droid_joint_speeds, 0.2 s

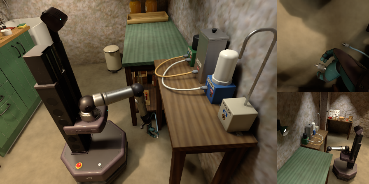R joints -21 91 9 78 78 -24 147, 526 134 141, 76 -38 -52, -46 25 -85, 41, tips 15 19 124, 24 74 125, 7 75 126, -10 40 66, -21 39 60. Torso joints 279. Base. Camera 434 -797 1402, -3 78 -62, 100 -2 -7

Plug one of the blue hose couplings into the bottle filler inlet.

[-0.04, 0.04, -0.03, -0.04, -0.13, -0.04, 0.17, 0.57, 0.000, 0.000, 0.000, 0.000, 0.000, 0.000, 0.000, 0.000, 0.000, 0.000, 0.000, 0.000, 0.000, 0.000, 0.000, 0.000, 0.000, 0.000, 0.00]
